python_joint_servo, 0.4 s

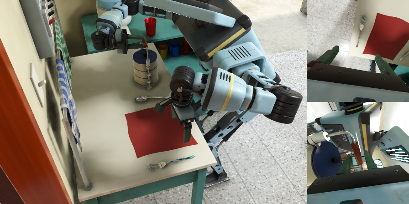R joints 133 34 -107 88 5 106 -12, 387 -119 355, -93 38 0, 0 0 100, 37. L joints 26 109 27 113 116 -99 31, 395 431 344, 0 0 -100, 0 -100 0, 110. Torso joints 309. Base. Camera 662 1095 1145, -18 -70 -69, -96 28 -3
right.servo_j([2.322, 0.599, -1.869, 1.533, 0.092, 1.850, -0.207])
right.gripper.move(0.037)
left.servo_j([0.460, 1.909, 0.470, 1.967, 2.017, -1.733, 0.535])
left.gripper.move(0.110)
torso.move(0.309)
base.move(0.000, 0.000, 0.000)

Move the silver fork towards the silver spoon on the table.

right.servo_j([2.383, 0.613, -1.842, 1.464, -0.008, 1.879, -0.214])
